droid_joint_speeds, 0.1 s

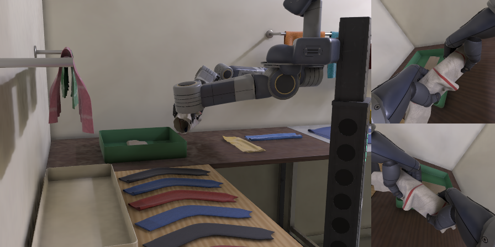R joints 44 85 -86 99 72 -55 41, 533 -75 154, -3 23 -97, 93 37 6, 17, tips 18 34 123, 20 70 125, 4 62 123, -12 62 122, -28 64 110. L joints 32 82 -84 104 51 -71 73, 519 24 155, 4 -22 -97, -99 11 -6, 20, tips 16 -27 125, 21 -69 126, 4 -56 125, -12 -55 121, -28 -58 109. Torso joints 487. Base. Camera -264 1529 468, 46 -87 -19, -89 -46 0

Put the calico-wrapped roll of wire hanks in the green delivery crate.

[-0.02, 0.00, 0.00, -0.02, 0.00, 0.00, 0.00, 0.97, 0.000, 0.000, 0.000, 0.000, 0.000, 0.000, 0.000, 0.000, 0.000, 0.000, 0.000, 0.000, 0.000, 0.000, 0.000, 0.01, -0.01, 0.00, -0.01, 0.00, 0.01, -0.01, 0.95, 0.000, 0.000, 0.000, 0.000, 0.000, 0.000, 0.000, 0.000, 0.000, 0.000, 0.000, 0.000, 0.000, 0.000, 0.000, 0.000, 0.000, 0.000, 0.00]
